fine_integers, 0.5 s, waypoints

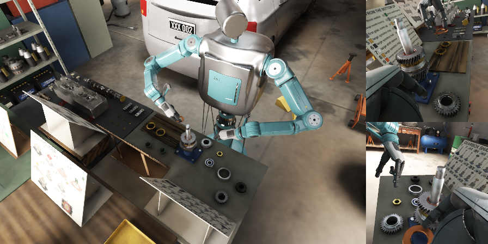R 383 -146 185, -41 32 -85, 62 78 0, 20, tips 16 22 125, 15 70 126, 6 45 63. L 333 121 132, -35 -29 -89, -64 77 0, 59, tips 15 5 125, 15 -94 127, 6 -44 74. Base. Camera 1075 396 1105, -54 -40 -74, -56 83 -4
38305,-14649,18490,-8578,-24621,-2404,1998,1557,2240,12452,1535,6988,12563,641,4489,6272,33327,12150,13166,9155,-25242,2239,5860,1542,483,12462,1528,-9389,12703,588,-4366,7388,0,0,0

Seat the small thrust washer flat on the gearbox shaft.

43236,-7376,27249,-12565,-23094,-3610,442,1760,4942,11652,1858,4386,11666,643,4461,6293,33334,12164,13166,9156,-25244,2240,5885,1550,519,12455,1527,-9791,12504,588,-4370,7404,2,-9,-2
